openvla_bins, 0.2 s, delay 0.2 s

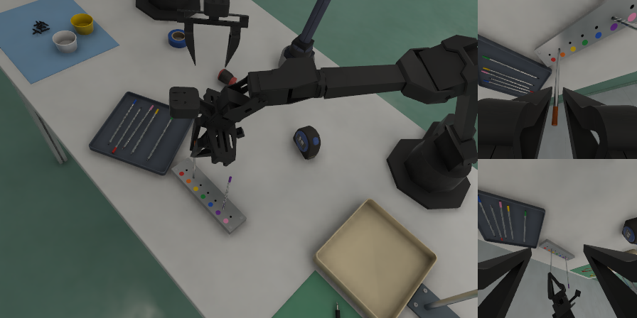R -63 -220 781, -8 90 42, 99 2 15, 66. L -90 -17 691, -59 48 65, 14 86 -50, 13. Camera 713, 14 -53 -84

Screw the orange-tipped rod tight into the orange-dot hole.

128 128 128 128 128 128 255 126 133 134 136 90 63 52
